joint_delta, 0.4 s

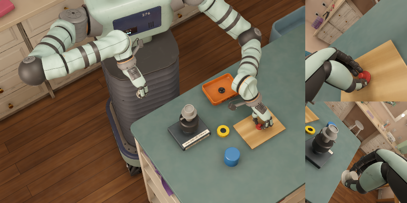R joints 108 63 -73 141 -137 102 -117, 374 -83 230, 0 0 -100, 99 17 0, 13, tips 13 26 104, 19 53 105, 4 51 105. L joints 38 43 -22 101 57 -115 101, 556 312 29, -1 0 -100, -84 -55 0, 15, tips 13 -25 104, 18 -52 106, 4 -53 105. Torso joints 241. Camera 1239 -251 1565, -51 12 -85, 34 94 -7

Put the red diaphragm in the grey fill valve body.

R500500500500500500500487t501512496i499492498m500496498 L499499497497494507498488t500496500i500507500m500508500
